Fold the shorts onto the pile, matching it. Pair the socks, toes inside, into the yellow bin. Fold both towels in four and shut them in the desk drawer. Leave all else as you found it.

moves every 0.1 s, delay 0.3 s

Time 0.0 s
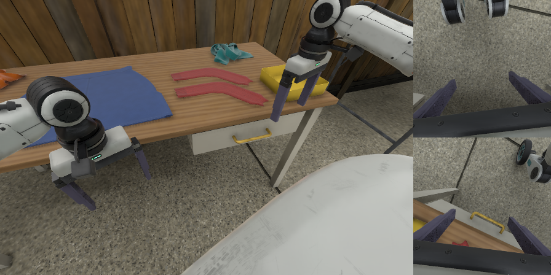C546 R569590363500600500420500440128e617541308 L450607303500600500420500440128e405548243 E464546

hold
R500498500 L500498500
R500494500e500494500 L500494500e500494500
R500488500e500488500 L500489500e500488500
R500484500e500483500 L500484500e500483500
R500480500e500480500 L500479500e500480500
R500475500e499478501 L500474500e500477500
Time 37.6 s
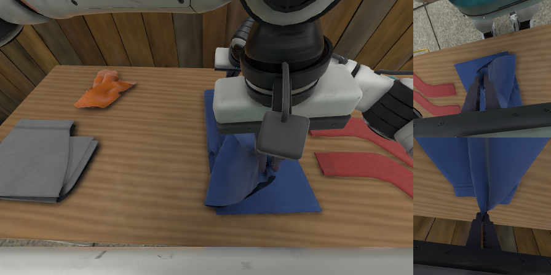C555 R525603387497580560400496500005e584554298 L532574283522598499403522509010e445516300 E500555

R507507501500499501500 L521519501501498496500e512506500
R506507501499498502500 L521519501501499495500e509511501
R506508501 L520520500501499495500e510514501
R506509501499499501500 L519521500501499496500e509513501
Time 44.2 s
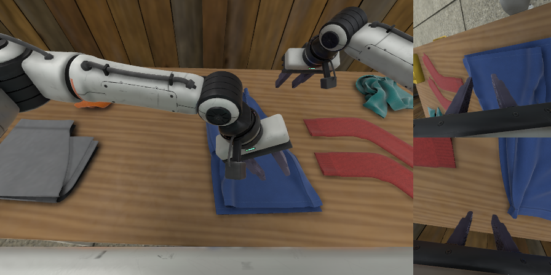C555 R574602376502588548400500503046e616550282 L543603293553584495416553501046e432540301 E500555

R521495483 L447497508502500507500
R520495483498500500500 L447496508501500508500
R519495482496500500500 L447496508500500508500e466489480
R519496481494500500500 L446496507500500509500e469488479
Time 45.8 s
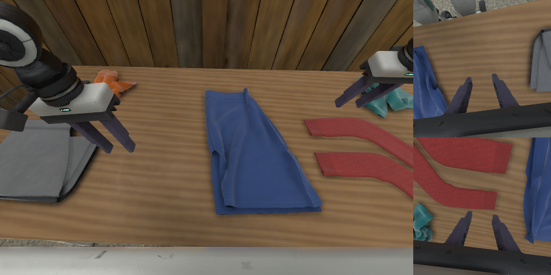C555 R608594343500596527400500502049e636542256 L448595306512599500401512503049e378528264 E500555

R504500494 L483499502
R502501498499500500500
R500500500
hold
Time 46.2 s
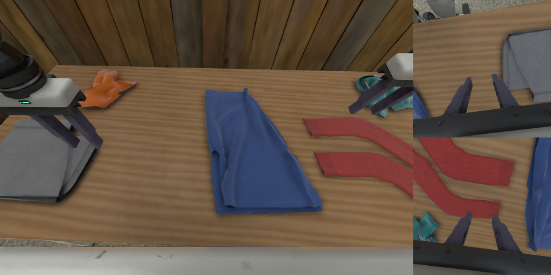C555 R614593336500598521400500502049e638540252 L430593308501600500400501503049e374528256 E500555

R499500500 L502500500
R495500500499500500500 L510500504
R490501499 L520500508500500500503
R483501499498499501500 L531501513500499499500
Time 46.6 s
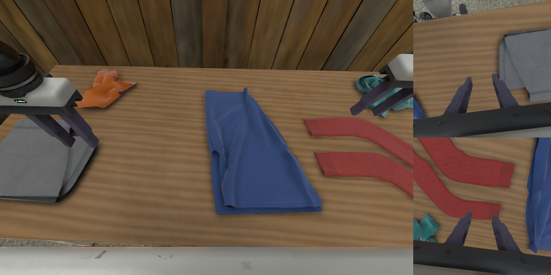C555 R614593335500598520400500502049e638540252 L428593308500600500400500503049e374528256 E500555

R478501498498499502503 L540501516500499498500
R476502498497499501500 L544502517500499498500
R477503498497499501500 L545502517
R476503498497499502500 L545503517500499498500e530495532
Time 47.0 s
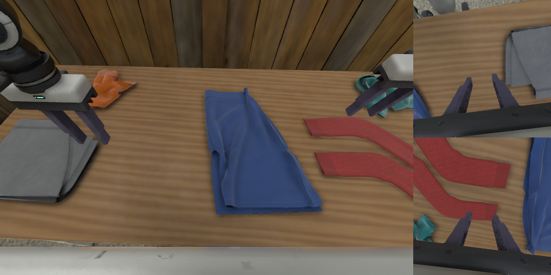C555 R610593335500598518400499501049e637540254 L437593311501600500400501502049e378526264 E500555

R475503497497499502500 L545504516e531495529
R475505498497499502500 L544505515501499498500
R475506498496499502500 L544506515501499498500
R475507498496499502500 L545507515501499497500
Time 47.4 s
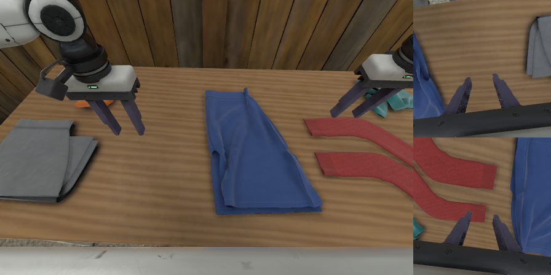C555 R599594334497599514400497500052e635542259 L457595319503600499400503501052e391525280 E500555

R475508498496499502503 L545508513500498497503
R474510498496499502500 L544510511500498498500e537504518
R473513498496498503500 L545512510501499497500e536504515
R473516498496498503500 L544516507501499497500
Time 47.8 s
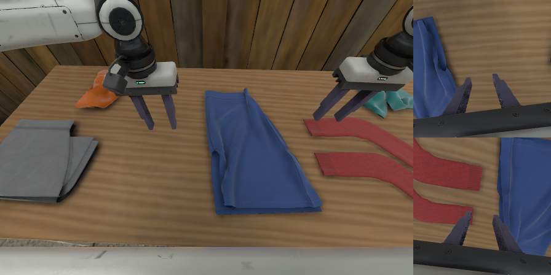C555 R588597333495599509400495499052e631544265 L477597326505600500400505500052e406526292 E500555

R474519499496499502500 L541520504501499497500
R479529500 L533529502501499498500
R485536500499499501500e494511504 L524536500
R490533500 L515533500
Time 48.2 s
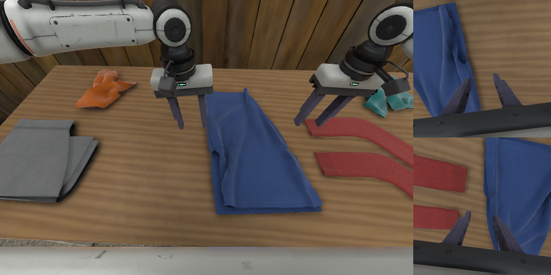C555 R576603332491600502400491497055e626547271 L497603330509600499400509497055e423528299 E500555

R494524500 L508525500
R496513500 L504513500
hold
L500500499
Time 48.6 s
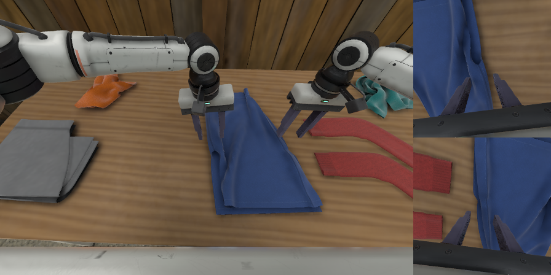C555 R569617332490599499401490496055e623552274 L508617330510600500401510496055e433537301 E500555

hold
hold
hold
hold
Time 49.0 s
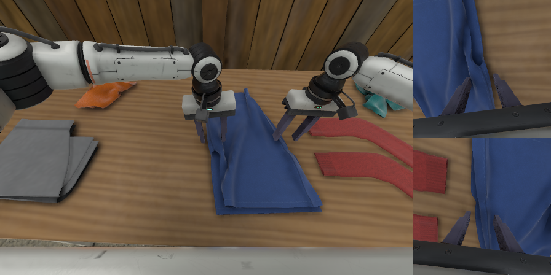C555 R568620332489599499401489496055e622553274 L509620330510599500401510496055e434539302 E500555

R501499500
hold
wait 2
R499501500 L500501500
R498503499 L501503501
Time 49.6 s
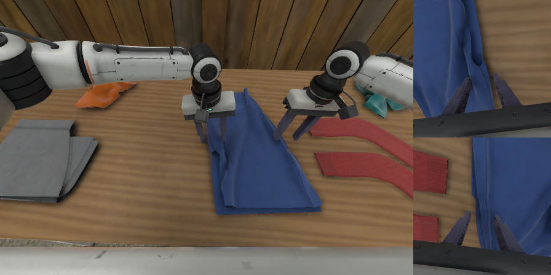C555 R568620332489599499401489496055e622553274 L509620330510599500401510496055e434539301 E500555

R497505499500500500503 L502504501500500500503
R497505500 L503504500
R497505500 L502504500500500500504
R497505500501501499500 L502504500
R497504500501500499505 L502504500
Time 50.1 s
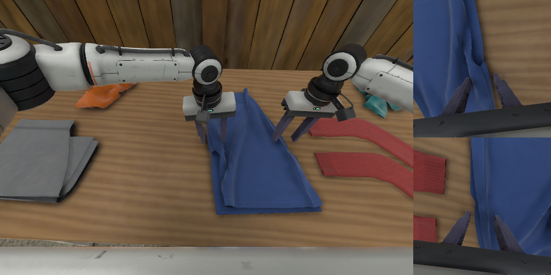C555 R567621332489599499401489496055e622554274 L510621330510599500401510496055e435539302 E500555

R497504500500500500500 L502504501
R498505500 L501504501500500501500
R499505500 L501504500
R500505499 L501505499
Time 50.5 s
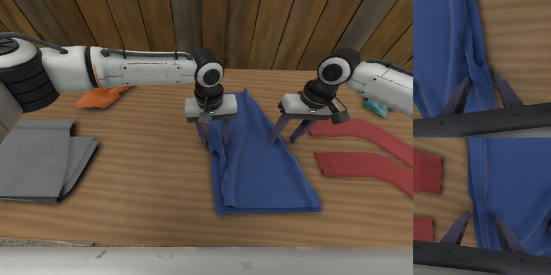C555 R566623332490600500401490496060e621555275 L511623330510599500401510496059e436540302 E500555

R500505499 L500505500
R500505500 L500505500
R500505501 L500504500
R500505500 L500504500e500499500
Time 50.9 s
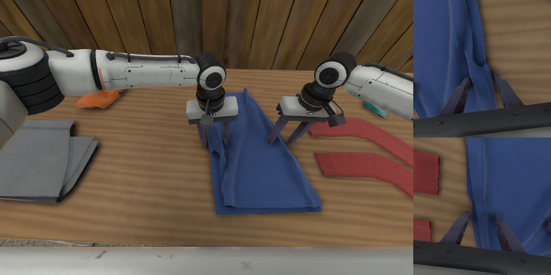C555 R565625331490600500401490497060e621556275 L511625330509600500401509496059e437542302 E500555

R500504500 L500505500e501500500
R500504500
L500503500
R500501501 L500501501
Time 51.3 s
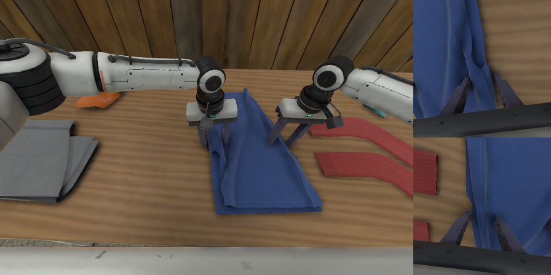C555 R565627332490600500401490497060e621556275 L511627330510600500401510496059e438542302 E500555

R500501500
hold
hold
hold
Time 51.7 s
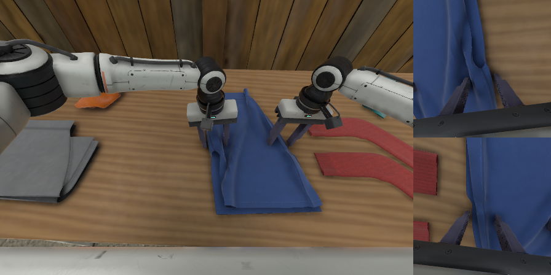C555 R565627332491600500400491497060e620557275 L511627330509600500400509496059e438542302 E500555

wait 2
R499501500 L499501500501500499500
R499503500500499500500 L499502500
L500503500
R499503500500499501493 L500504500500501500495
R498503500 L501504500
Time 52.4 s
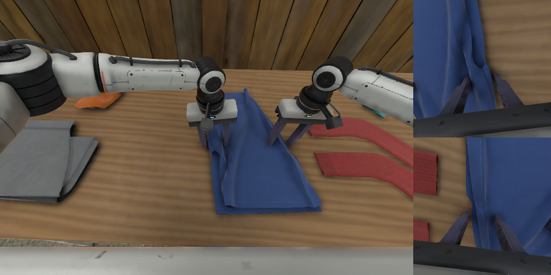C555 R565627332490600500401490497060e621557275 L511627330510600501401510496058e437542302 E500555

R496503500500500502487 L502504500500500499489
R495503500 L504503501500500498500
R495503500499500503492 L507503500500500497492
R494503500 L507503500500500496500
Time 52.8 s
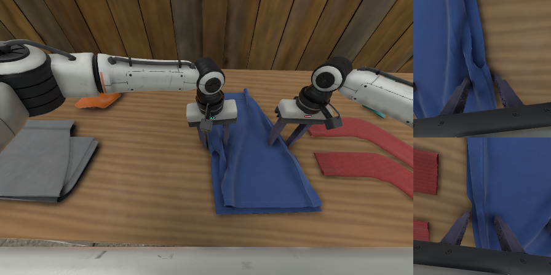C555 R565628332491600500401491496053e620557275 L511627331510600501401510497058e437542302 E500555

R494502500500500503494 L507502500500500496492
R493502500500499504500 L508502500500500496500
R495502500500499504492 L506502500500500497493
R494503500500500504500 L506502499500500496500
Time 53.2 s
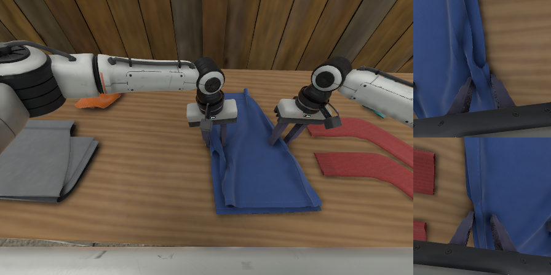C555 R564628332489599499401489497041e620557275 L512627331511599501401511496041e437543302 E500555

R495503500500500504494 L506502499500500496493
R494503500500500504500 L507502499500500496500
R494502500500500504492 L506502500500500496493
R493502500 L505503500
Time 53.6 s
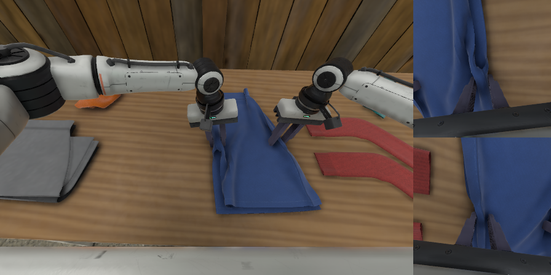C555 R562627332485599499401485496028e621557275 L514627331515599501401515496028e436544302 E500555

R496503500500500501493 L504503501500500498493
R498503500 L504502501
R499504500499500500494 L503502500500500499493
R499504500499500500494 L502503500500500500494
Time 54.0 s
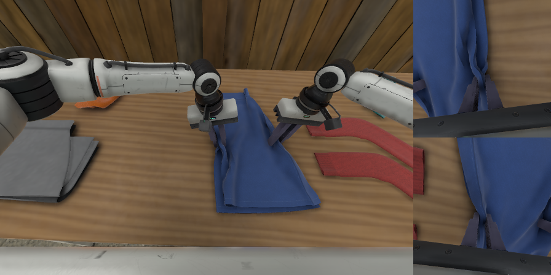C555 R560627332480598499402480496016e621558274 L516627331519598501402519496016e435545301 E500555

R500505499500500500495
R500504499500500500495
R500504499500500500495
hold
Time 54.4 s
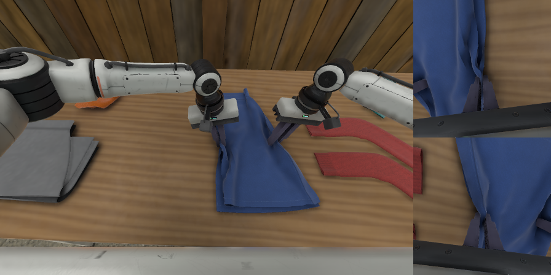C555 R560627332480598499402480496011e621558275 L517627331520598501402520496006e435545301 E500555

hold
R500504499
R501503499
L500504500
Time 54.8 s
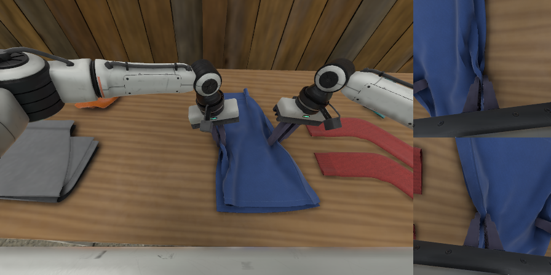C555 R560627332479598500402479496010e621558274 L517627331520598501402521496006e435545301 E500555

hold
hold
R500504500 L500503500
hold
hold
hold
L500504499
hold
hold
hold
L500503500
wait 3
L500504499
hold
hold
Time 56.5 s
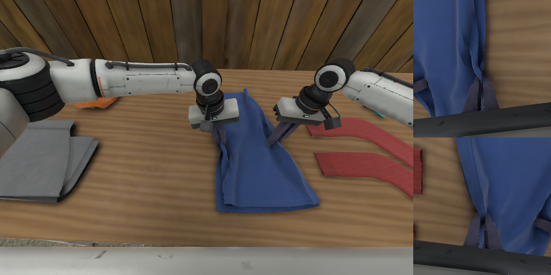C555 R560627332480598500402480496010e621558274 L517628331521598501402521496006e436545301 E500555

hold
R500505499
hold
R501504499 L500503500
hold
hold
L500504499
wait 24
R500499500 L499499500
R500494500 L499494500
R501489500501500499500 L500488500501500500500
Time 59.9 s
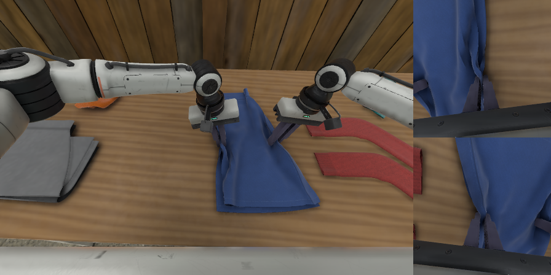C555 R560627332479598500402479496010e621558274 L517628331521598501402521496006e436545301 E500555

R501483500502500499500 L500482501503500500500
R500480501503501500500 L500479501503501500500
R500480501504501500500 L500480500503501501500
R500480500504501500500 L500480500503500501500
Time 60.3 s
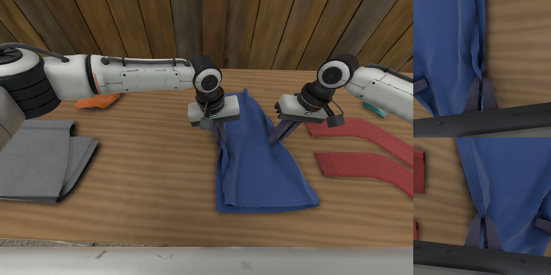C555 R560623331480598501402480496008e621557274 L517624331521598502402521497005e435544301 E500555

R500480500503501500500 L500480500503500500500
R500481500503501499500 L500480500503501500500e496486500
R500481500503501499500e502495499 L500481500503501500500e497485500
R500481499503501500500e504492498 L500481500503500500500
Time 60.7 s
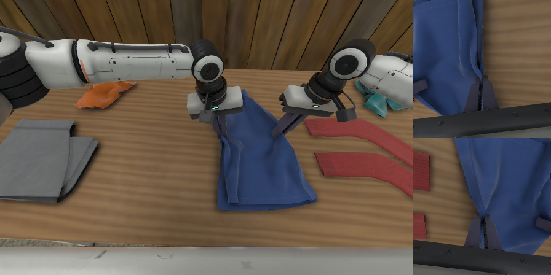C555 R559614332480598507402480496008e624554272 L517614331520598507402520498005e433538301 E500555

R500482499503501500500 L500481499503500500500
R500485499503501500500 L500484499
R500490499 L500489500502501500500
R500495500501500500500 L500495500
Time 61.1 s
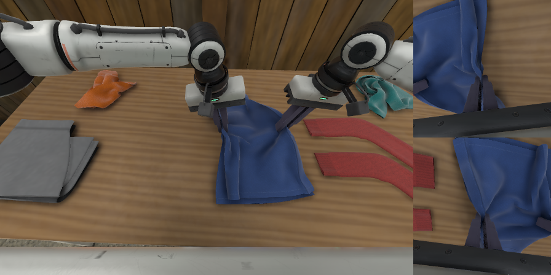C555 R559606331481598512402481497007e625551271 L517606331520597512402520500005e432533301 E500555

L500498500
hold
hold
hold
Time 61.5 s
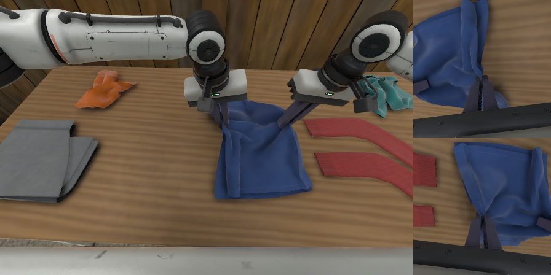C555 R559602331481597514402482497007e626549271 L517602331520597514402520501005e431530301 E500555

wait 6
R500500499500500500497 L500500500500499500497
hold
hold
hold
hold
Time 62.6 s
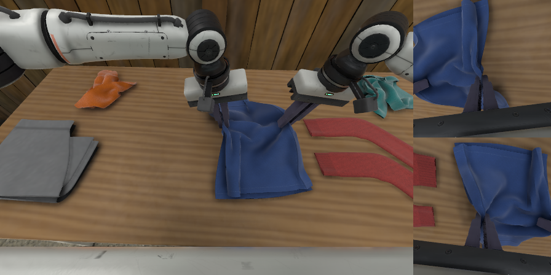C555 R559602331481597514402482497007e626549271 L517602331520597514402520501005e431530301 E500555

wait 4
R500494499502501500500 L500494499502501500500
R501487498505501501500 L499488499505501500500
R502480497508501501500 L499480499508500500500
R502475497510502500500 L499475499510500500500
R502473498511503500500 L498473500511500500500
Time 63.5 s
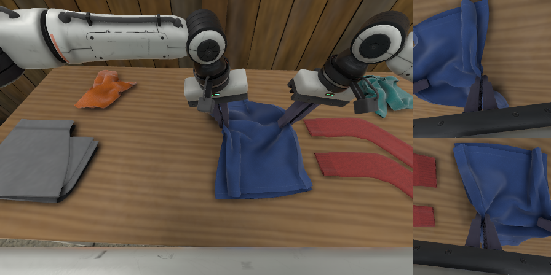C555 R559601331482597515402482498007e627549270 L517601330520597515402520501004e431529301 E500555

R501473499511503501500 L497473502511500500500e495479495
R500472501511502501500 L496473503511500500500
R500472502510502501500 L496473503510500500500
R499473503506501500500 L495473503507500501500
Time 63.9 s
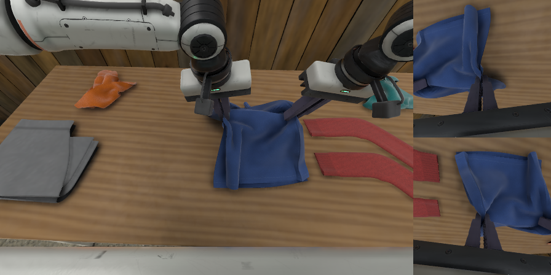C555 R560591330482594530402481498007e631546265 L516591330520593529402520504004e428523299 E500555

R496474504 L493474503
R493476506500500500500 L491476506500500500500
R491477508 L489477509
R489478509 L489478509
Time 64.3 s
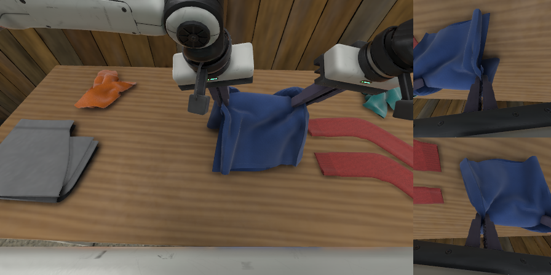C555 R560578330482588543402481498007e633542262 L514579332520588542402519507004e426515297 E500555

R488480510 L488480510e491490494
R490485509 L490484509
R493489507 L493489506
R496494504 L497494503
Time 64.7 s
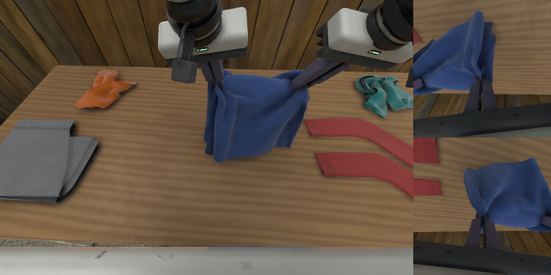C555 R556568334482588543402481498007e628540270 L510568335520588542402519507004e422511295 E500555

L499498501
hold
hold
hold
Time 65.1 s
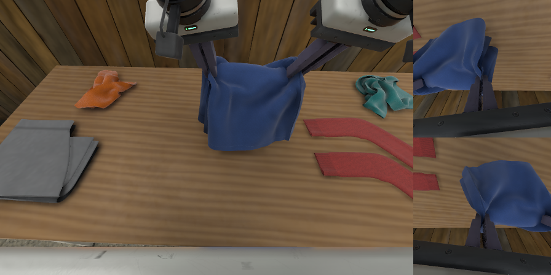C555 R553563337482588543402481498007e624538275 L507563338520588542402519507004e420509293 E500555

hold
R500497499e502494498 L500496500e500497500
R500490499e502487498 L500490500e500490500
R500482500e501482499 L500482499e500483500
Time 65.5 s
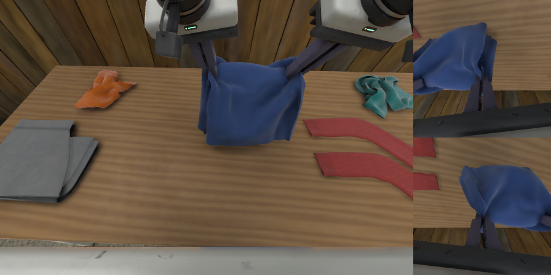C555 R553563337482588543402481498007e624538275 L507563338520588542402519507004e420509293 E500555

R500476500e499479501 L500476499e500479500
R500473500e499477501 L500473500e500476499
R500475500e499478501 L500476500e500477499
R500479500e500480500 L500479500e500480500
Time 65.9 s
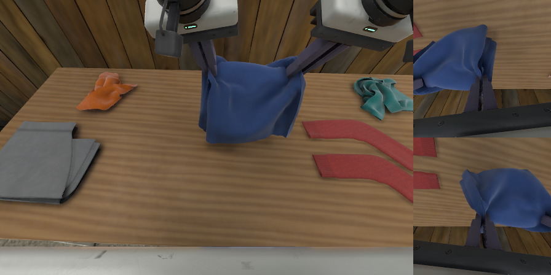C555 R553563337482588543402481498007e624537275 L507563338520588542402519507004e420509293 E500555

R500481500e501480499 L500481500e500481500
R500482500e501481499 L500482500e500481500
R500485499e501483498 L500485500e499482500
R500492499e502489498 L500492500e499488501
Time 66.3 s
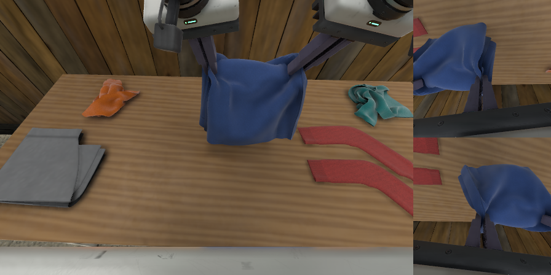C555 R553561337482588543402481498007e624536275 L507562338520588542402519507004e420509293 E500555

hold
hold
hold
hold
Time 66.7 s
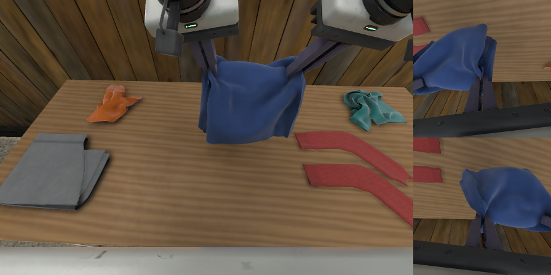C555 R553563337482588543402481498007e624537275 L507563338520588542402519507004e420509294 E500555

R500499500
hold
hold
hold
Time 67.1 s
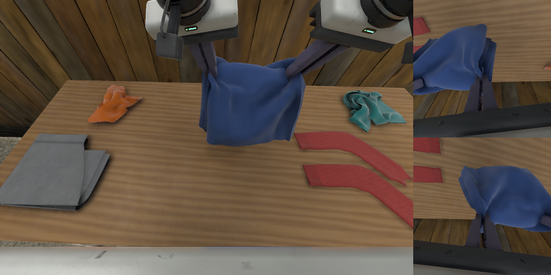C555 R553564337482588543402481498007e624537275 L507564338520588542402519507004e420510294 E500555

hold
hold
hold
hold
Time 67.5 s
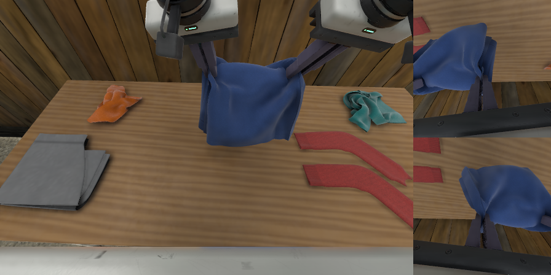C555 R553564337482588543402481498007e624537275 L507564338520588542402519507004e420510293 E500555

hold
hold
hold
hold
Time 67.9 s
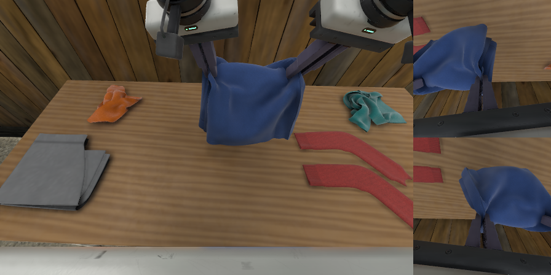C555 R553564337482588543402481498007e624537275 L507564338520588542402519507004e420510293 E500555

B498500501
B491500509
B478500521
R499498498 L498498498 B464499534
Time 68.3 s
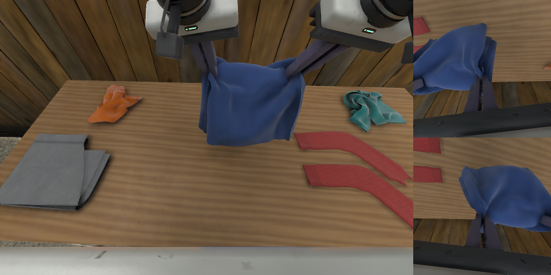C555 R553564337482588543402481498007e624537275 L507564338520588542402519507004e420509293 E500555

B453498543
R499498498 B445497550
L500499499 B441497554
B441497555
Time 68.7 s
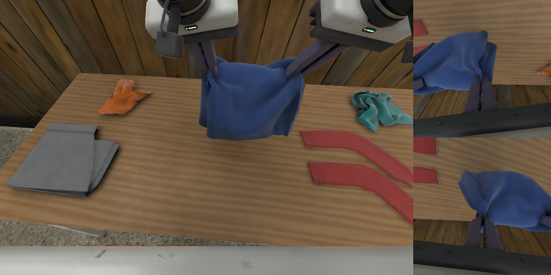C555 R553564337482588543402480498007e624537274 L507564338520589542402519507004e420509293 E500555

B445497552
B451498546
B461499537
B473499526
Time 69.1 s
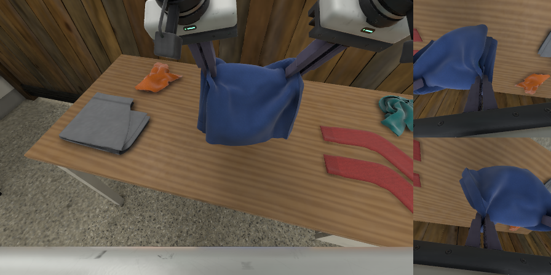C555 R552564337482588543402481498007e623537274 L506564338520588542402519507004e418510288 E500555

B487499513
R502501501 L502501502 B497500506
B501500508
B501500517
